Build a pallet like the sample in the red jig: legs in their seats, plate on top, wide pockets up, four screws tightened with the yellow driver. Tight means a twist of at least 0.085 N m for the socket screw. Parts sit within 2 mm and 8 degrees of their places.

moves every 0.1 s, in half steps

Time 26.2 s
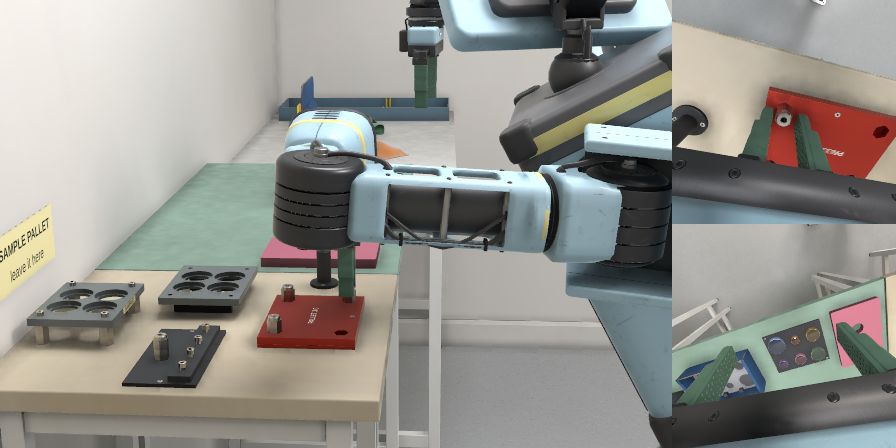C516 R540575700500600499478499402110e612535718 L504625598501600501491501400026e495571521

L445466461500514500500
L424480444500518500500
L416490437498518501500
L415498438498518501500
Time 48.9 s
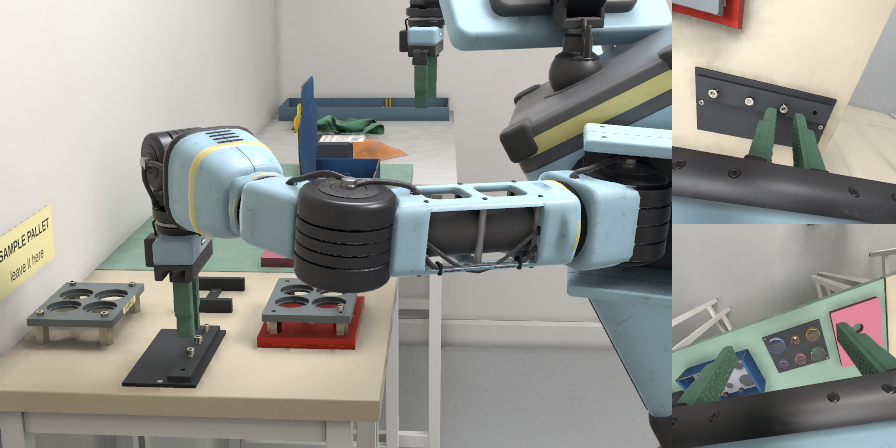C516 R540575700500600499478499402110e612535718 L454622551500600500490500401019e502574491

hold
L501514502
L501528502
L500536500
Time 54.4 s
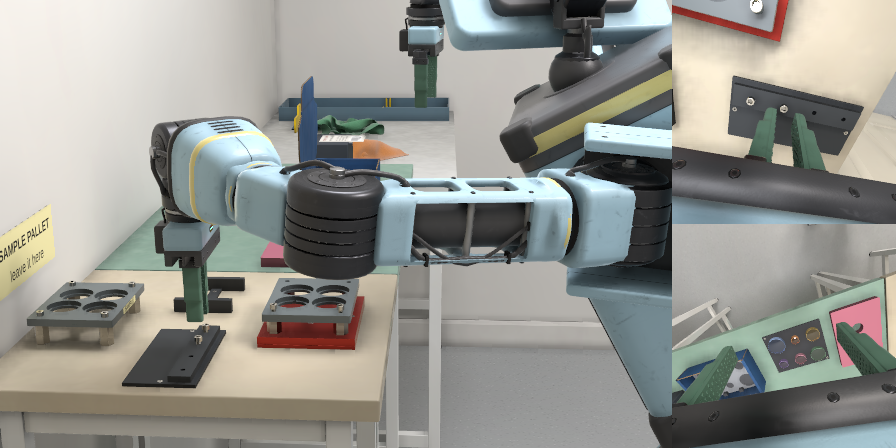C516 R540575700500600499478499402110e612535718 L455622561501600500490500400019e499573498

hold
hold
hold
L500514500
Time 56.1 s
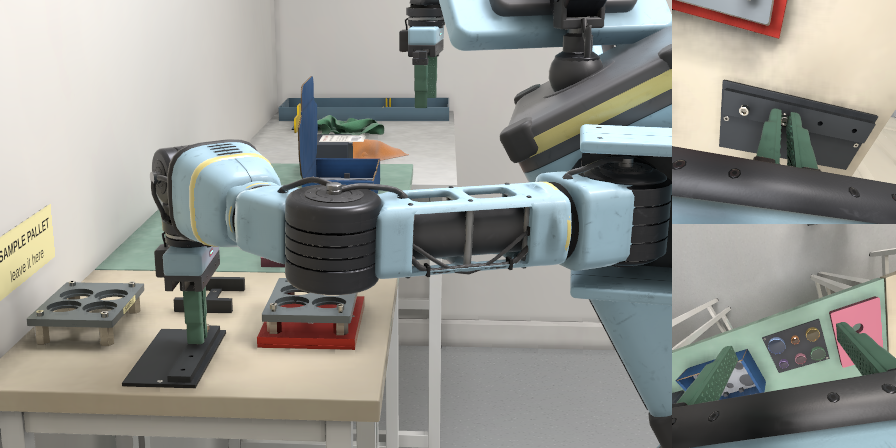C516 R540575700500600499478499402110e612535718 L455628561501600500490500400009e499576498

L510434507
L521424517e500460509
L544446535e501464508
L569476550500500500500e499482512
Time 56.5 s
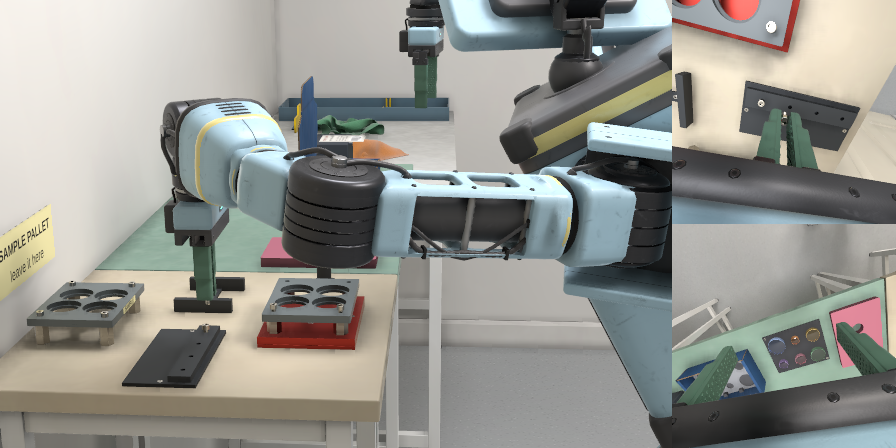C516 R540575700500600499478499402110e612535718 L460615565501600500490500400009e499569499

L579494559
L580502560
L580500560
L580500560
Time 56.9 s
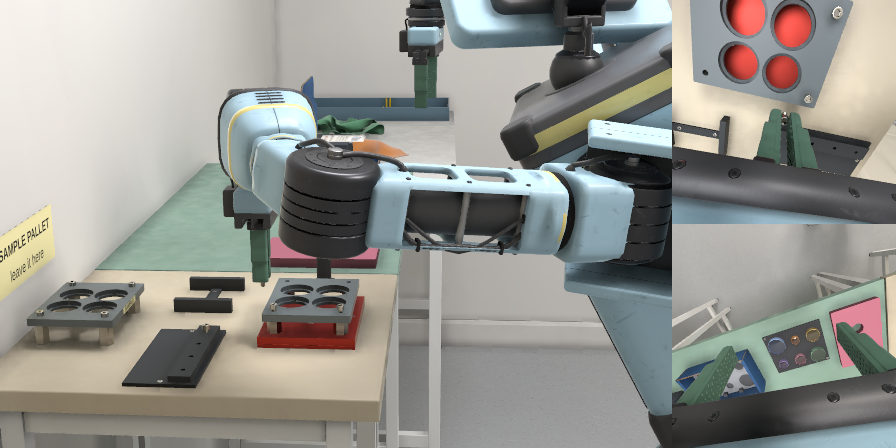C516 R540575700500600499478499402110e612535718 L477614578500600500490500400009e498569504

L581500562
L581500562e493488547
L580500560500500500500
L576502556
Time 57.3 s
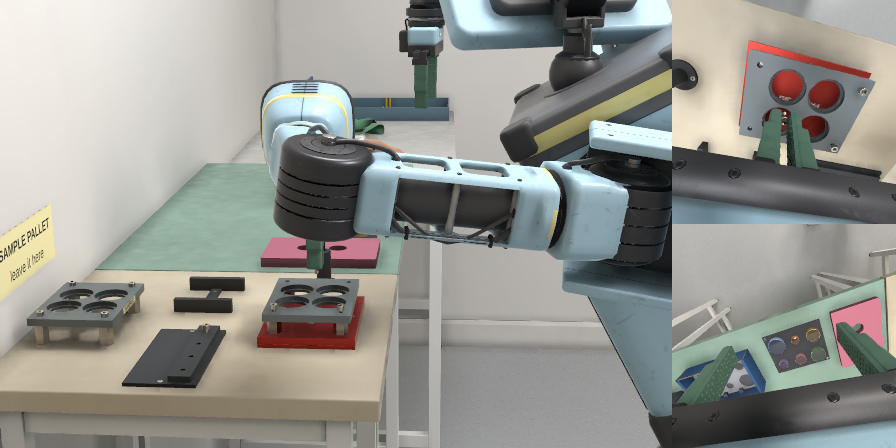C516 R540575700500600499478499402110e612535718 L495614591500600500491500400009e496567515

L560508545
L539514528
L519516513
L504514505
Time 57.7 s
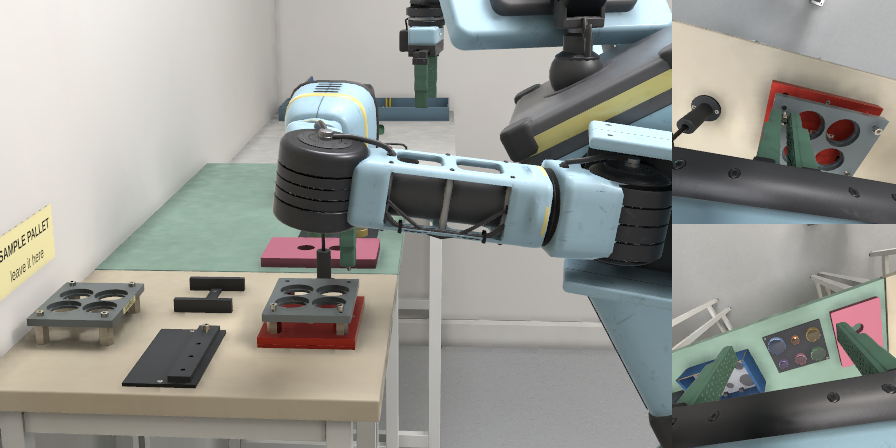C516 R540575700500600499478499402110e612535718 L505616598500600500491500400009e495567522

L500508500
hold
hold
L497502499
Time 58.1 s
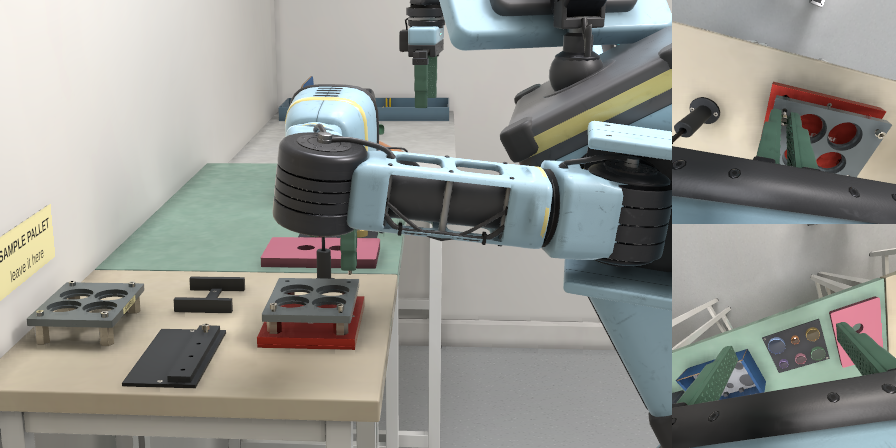C516 R540575700500600499478499402110e612535718 L505617598500600500491500400009e495568522

L497506499
L497508499
L499510498
L500512500
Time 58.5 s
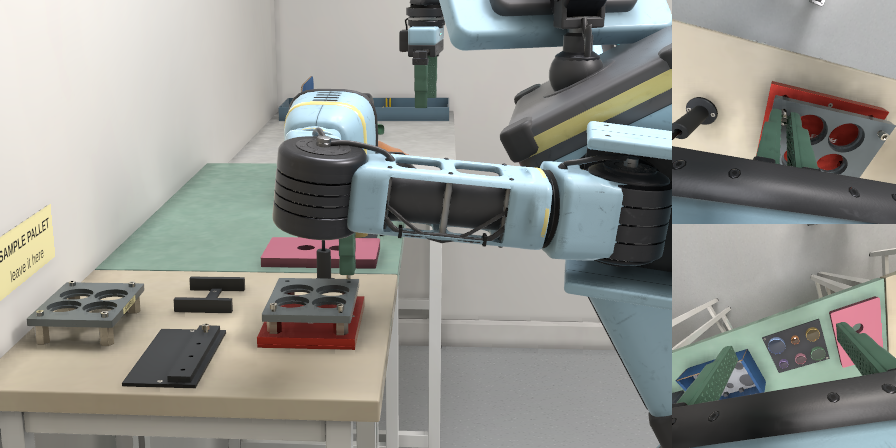C516 R540575700500600499478499402110e612535718 L504619598500600500491500400009e495569521

L500512500
L500512500
L500512500
L500510500
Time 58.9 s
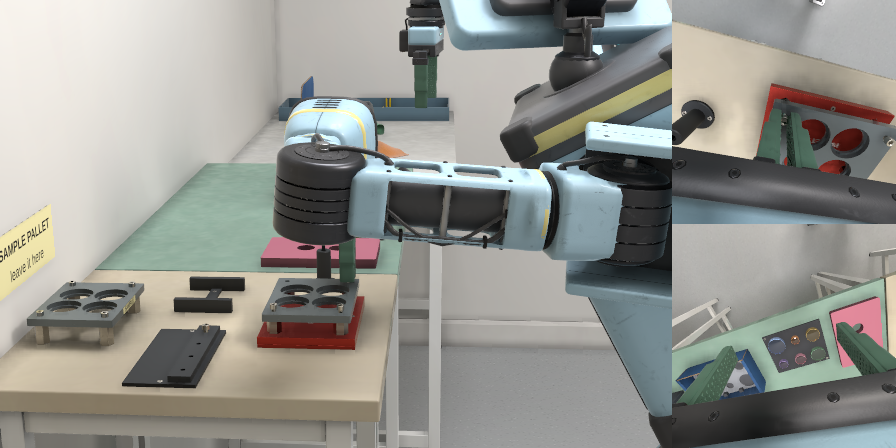C516 R540575700500600499478499402110e612535718 L504622598500600500491500400009e495571521

L500506500
hold
hold
L498502501500500500510
hold
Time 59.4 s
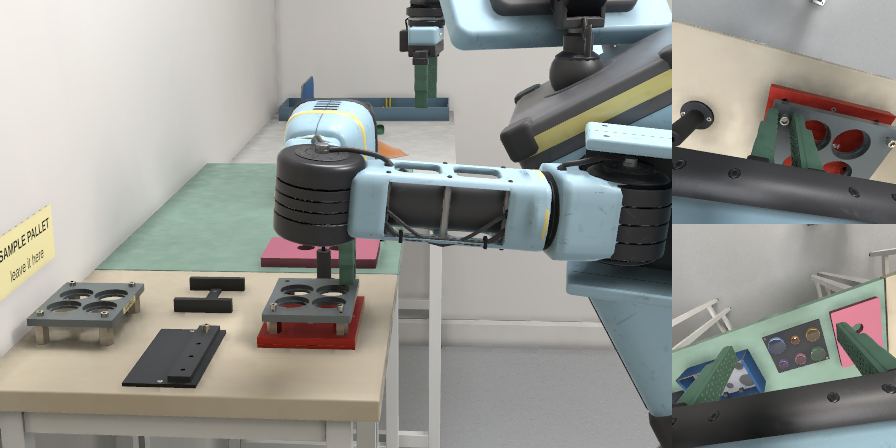C516 R540575700500600499478499402110e612535718 L504622598500600500491500400019e495571521

hold
hold
L499490498
L496472495
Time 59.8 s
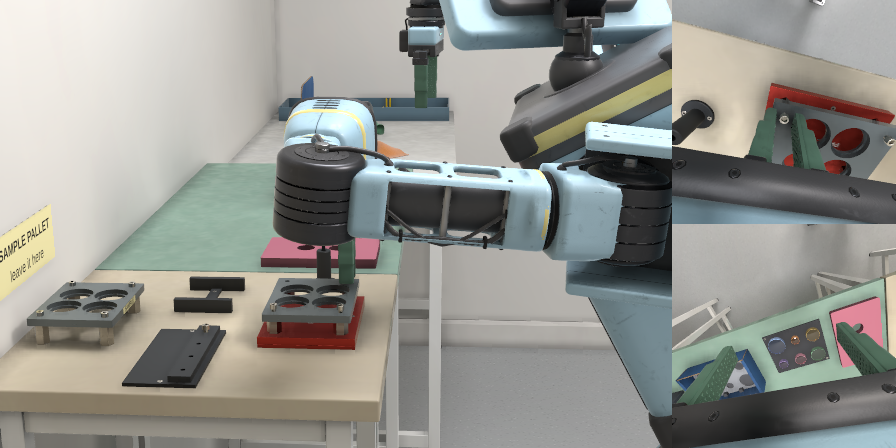C516 R540575700500600499478499402110e612535718 L504621598500600500490500400019e495571521

L476464487
L447472471e504482470
L426486459
L416496455
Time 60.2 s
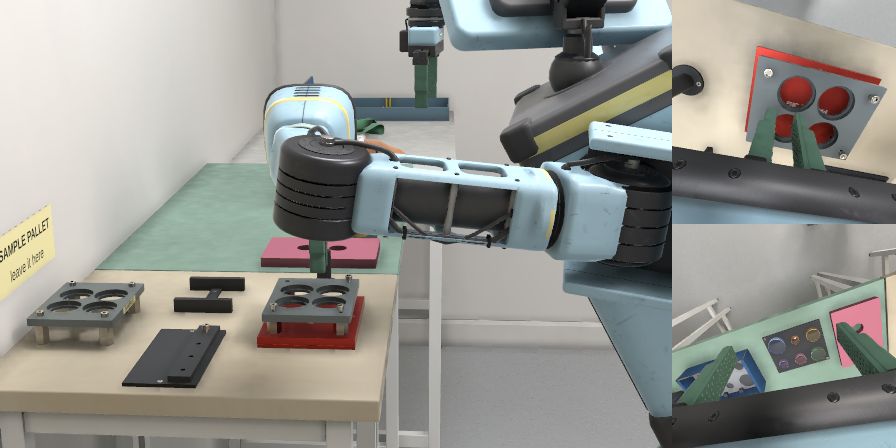C516 R540575700500600499478499402110e612535718 L492616591500600500490500400019e496568515

L413502454
L415502453
L415502453
L415502453
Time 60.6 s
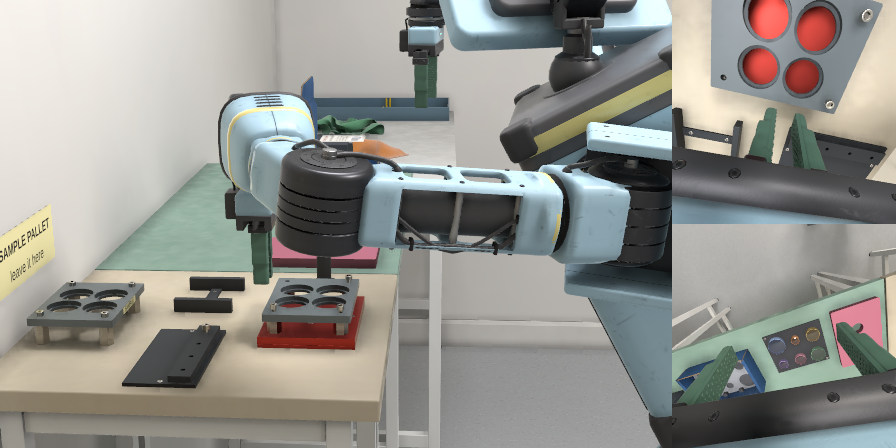C516 R540575700500600499478499402110e612535718 L473616581501600500490500400019e496570509

L415506453
L418510454e502500490
L433520463
L460530479
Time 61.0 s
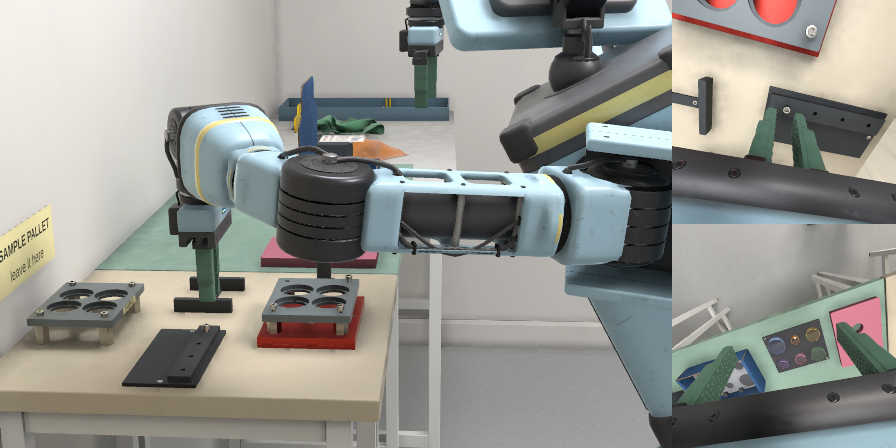C516 R540575700500600499478499402110e612535718 L457620572501600500491500400019e497571507

L483530492
hold
L500502500500500500500
hold
hold
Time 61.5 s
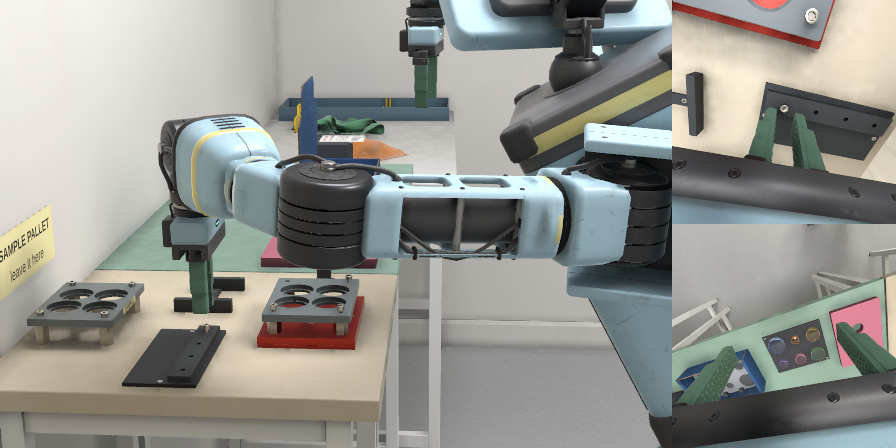C516 R540575700500600499478499402110e612535718 L456622572501600500490500400019e497573507

L502514499
L502530499
L500536500
L500532500
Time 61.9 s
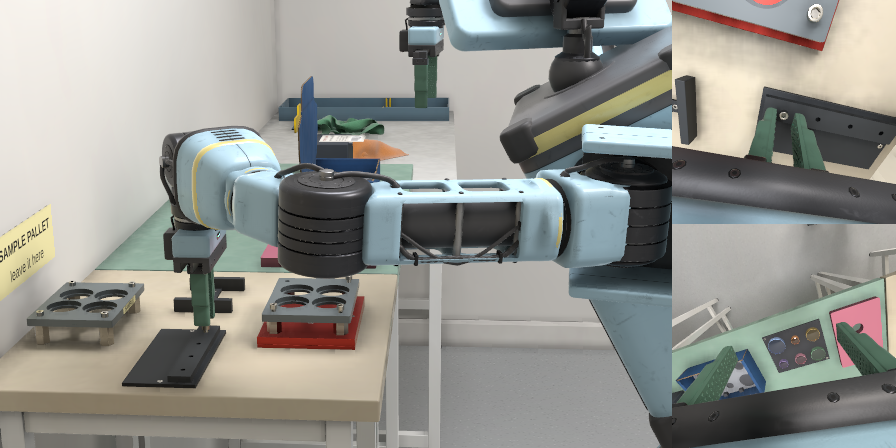C516 R540575700500600499478499402110e612535718 L456627572501600500490500400019e497575506

L500520500
L500506500
hold
L501498502500500500482
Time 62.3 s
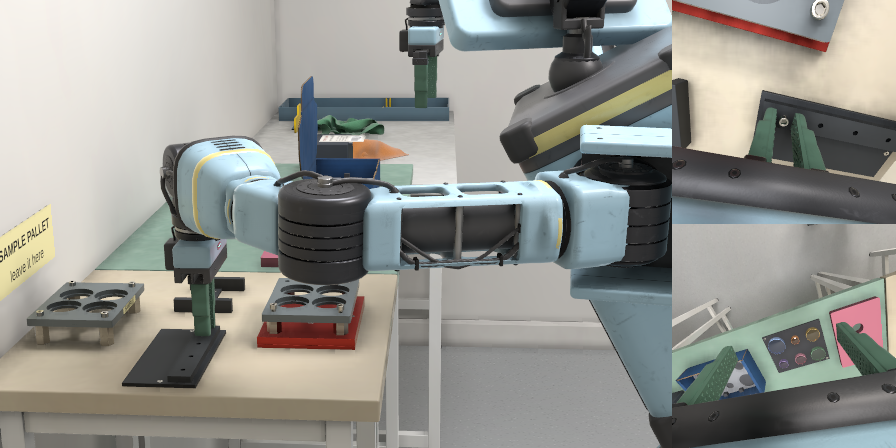C516 R540575700500600499478499402110e612535718 L456630572501600500490500400019e496577506

hold
L500500500
hold
L500498500
L500480500
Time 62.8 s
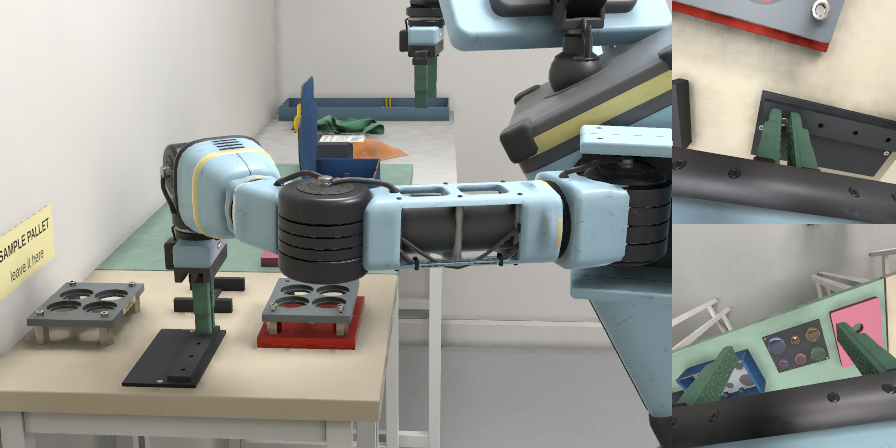C516 R540575700500600499478499402110e612535718 L456630572501600500490500400009e496577506

L501458502
L508436507e501464506
L516426517e502458510
L538444540
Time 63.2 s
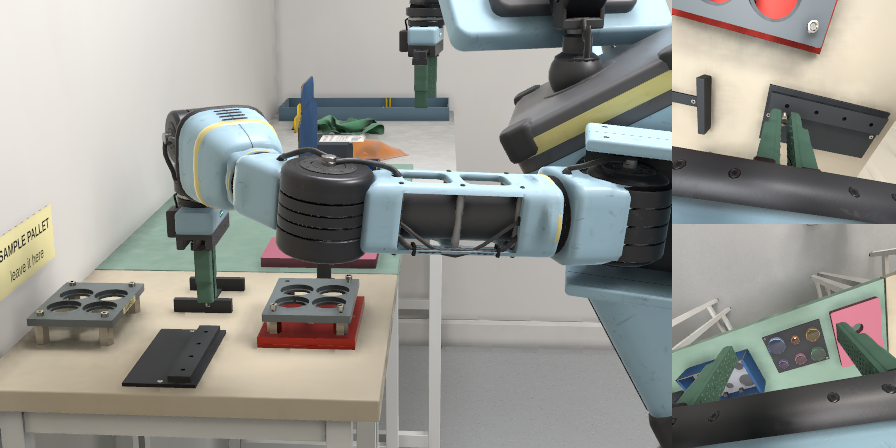C516 R540575700500600499478499402110e612535718 L458617574500600500490500400009e497570507

L557476562
L566498573
L567498575
L567500575e495492553
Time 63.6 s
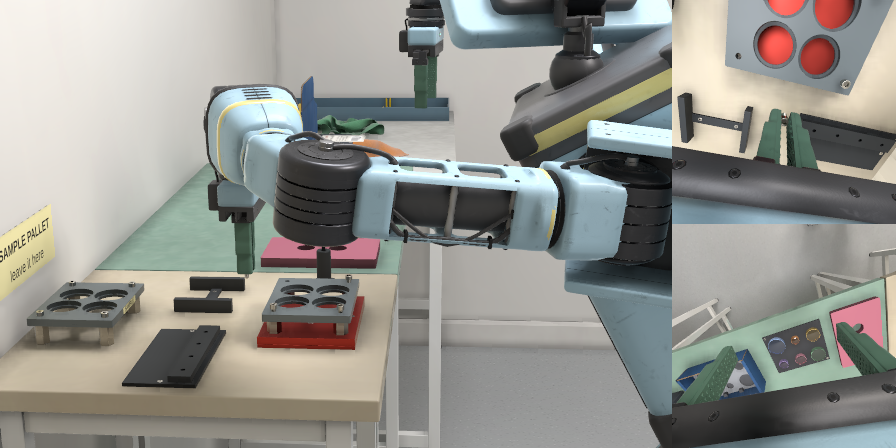C516 R540575700500600499478499402110e612535718 L471614588500600500490500400009e496569516

L564502570e498488549
L548508553e498498540
L531514534
L516518515
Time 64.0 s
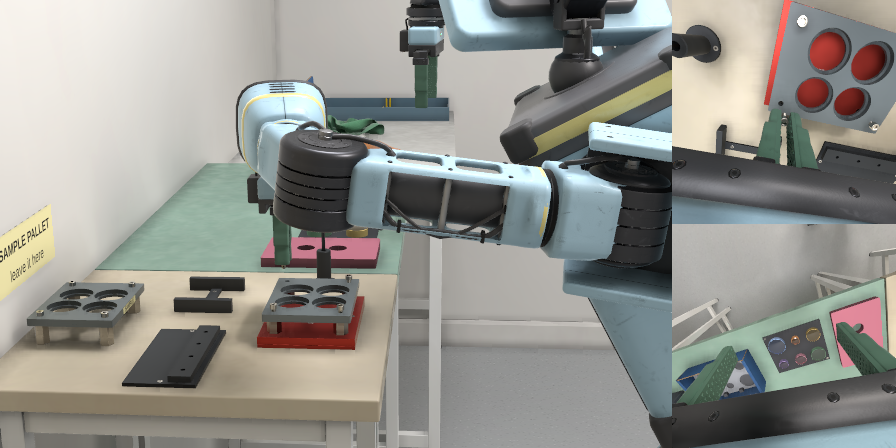C516 R540575700500600499478499402110e612535718 L482616600501600500491500400009e495568524

L504514505
hold
hold
hold
L500502500
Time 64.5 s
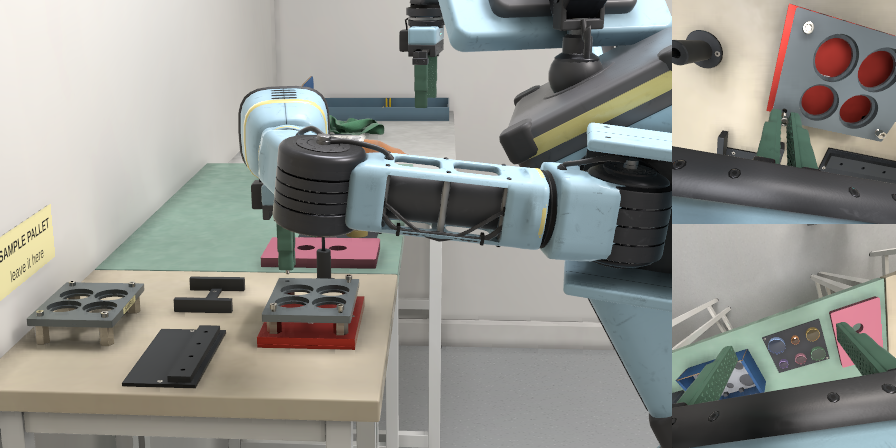C516 R540575700500600499478499402110e612535718 L483618601501600500490500400009e495569525

L499508498
L497512499
L498512501
L500510500
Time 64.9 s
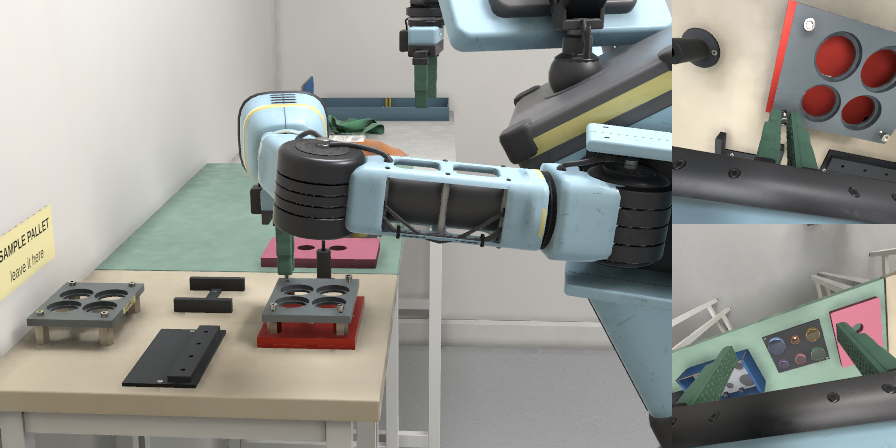C516 R540575700500600499478499402110e612535718 L482620601501600500491500400009e495570525

L500512500
L500512500
L500512500
L500508500
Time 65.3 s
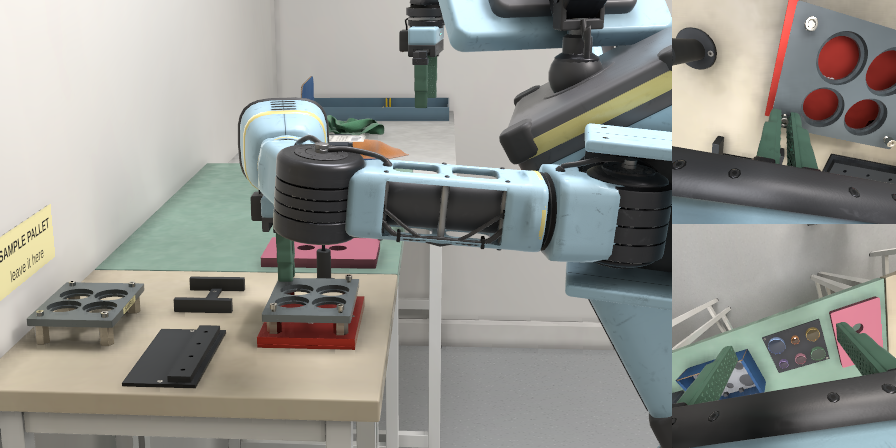C516 R540575700500600499478499402110e612535718 L482622601501600500490500400009e495572524

hold
hold
L500502500498500501510
hold
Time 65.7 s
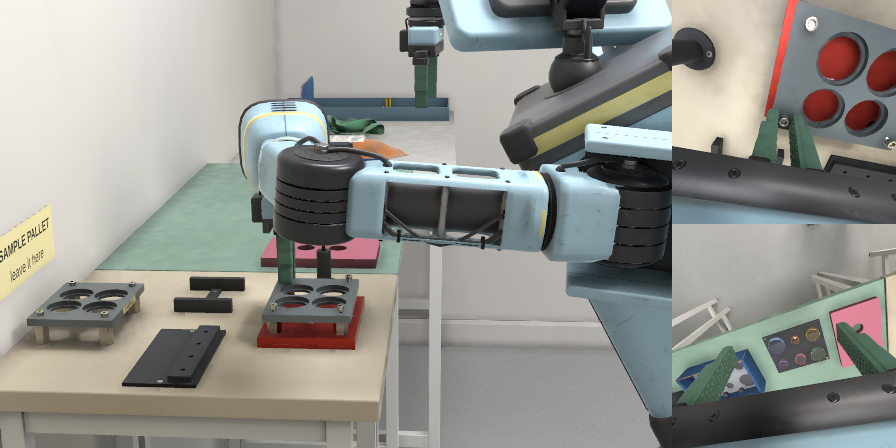C516 R540575700500600499478499402110e612535718 L482622601501600500490500400014e495572525

L500502500500500500500
hold
L500496500
L500482500
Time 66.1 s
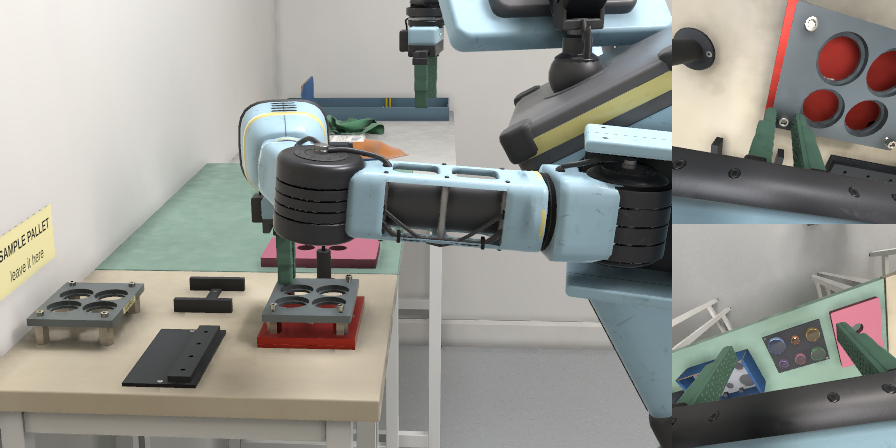C516 R540575700500600499478499402110e612535718 L482622600501600500490500400019e495572525

L500462500
L500436500
L502416504500500500518e506452508
L507412516e510448522
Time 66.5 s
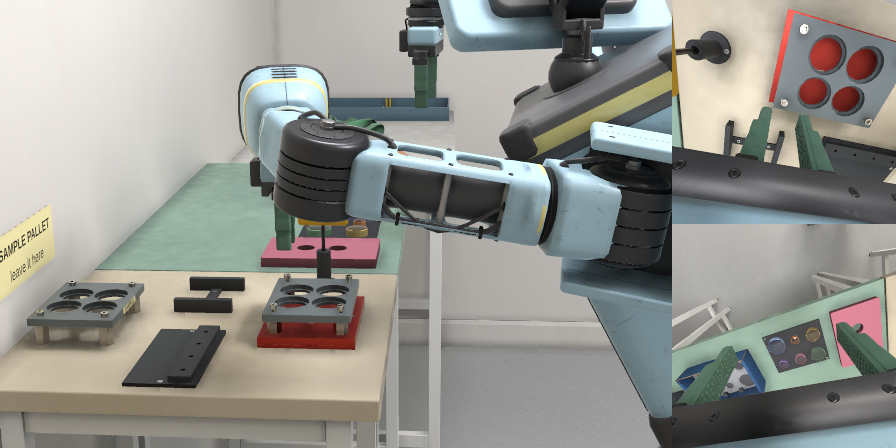C516 R540575700500600499478499402110e612535718 L482607601500600500491500400035e496565526

L518422534500502500500e511454539
L528452557
L535480577
L539502586
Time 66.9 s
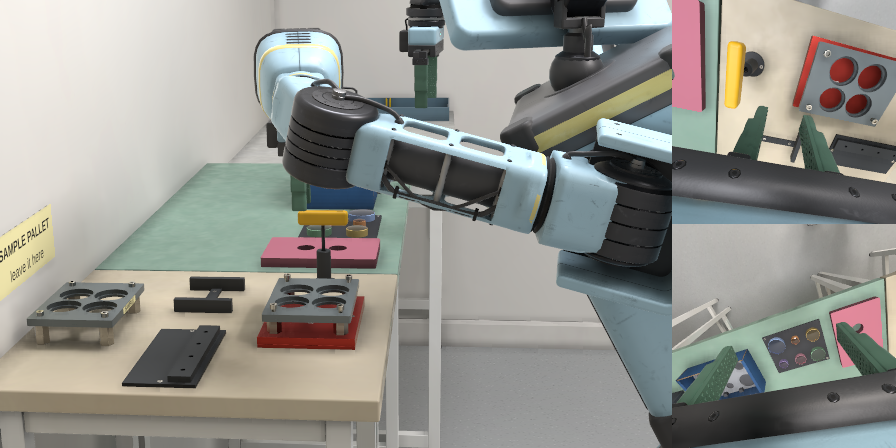C516 R540575700500600499478499402110e612535718 L489598615501600500490500401037e498558537

L537508582
L530508566
L520506544
L510504522
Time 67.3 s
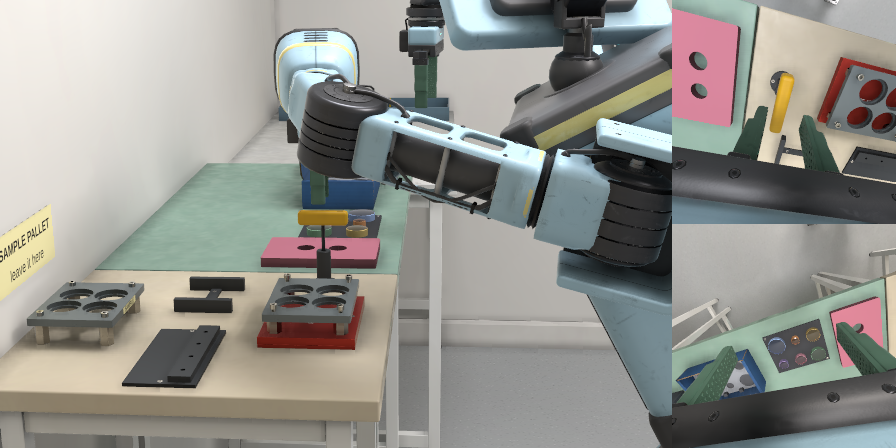C516 R540575700500600499478499402110e612535718 L494600627501600500490500401037e501559551

hold
L500500500500502500500
hold
hold
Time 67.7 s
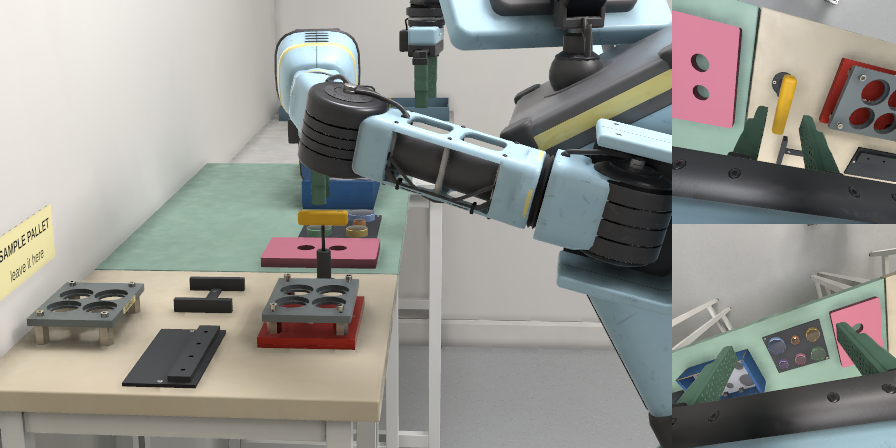C516 R540575700500600499478499402110e612535718 L494600627500600500489500401037e502559552

L501520502e499502498
L503544501
L503562501502500499500
L500568500
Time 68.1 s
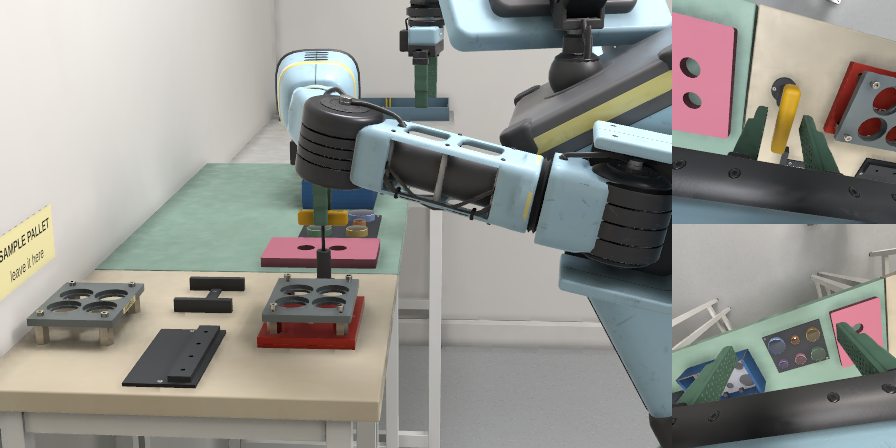C516 R540575700500600499478499402110e612535718 L495610628501600500489500401037e501562551

L498564501
L500552500500500500464
L500528500
L500508500
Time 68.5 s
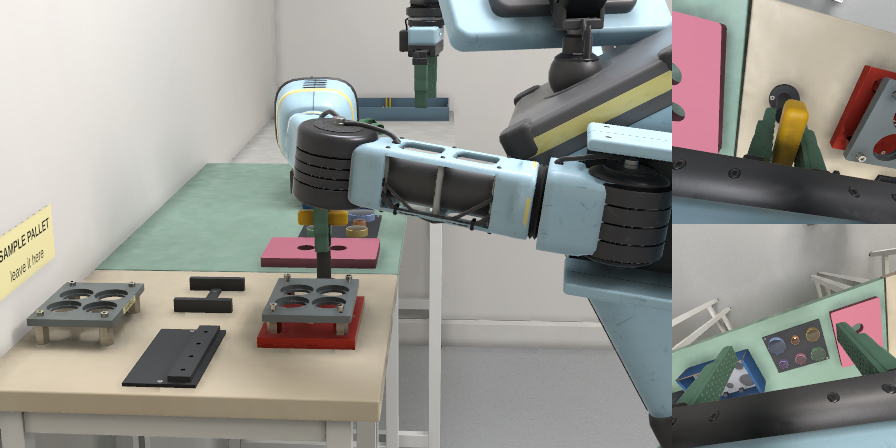C516 R540575700500600499478499402110e612535718 L495619628501600500489500401016e499569551

hold
L500500500
hold
L500496500
L500482500
L500460500500498500500
